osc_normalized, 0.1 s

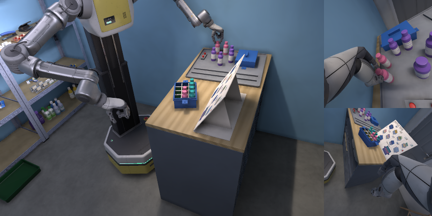R 551 -325 981, 0 0 -100, 34 94 0, 31, tips 13 18 134, 16 83 135, 7 47 80, -11 44 71. L 295 750 924, 0 0 -100, -72 -69 0, 10, tips 16 -32 134, 17 -69 136, 7 -47 80, -11 -44 71. Base. Camera 1369 -678 1700, -63 47 -62, 66 75 -11

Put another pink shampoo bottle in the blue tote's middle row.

[0.000, 0.000, 0.000, 0.000, 0.000, 0.000, 0.40, 0.000, 0.000, 0.000, 0.000, 0.000, 0.000, 0.000, 0.000, 0.000, 0.000, 0.000, 0.000, 0.000, 0.000, 0.000, 0.000, 0.000, 0.000, 0.87, -0.002, -0.017, -0.006, 0.003, 0.017, -0.008, 0.000, 0.000, 0.000, 0.000, 0.000, 0.000, 0.000, 0.000, 0.000]
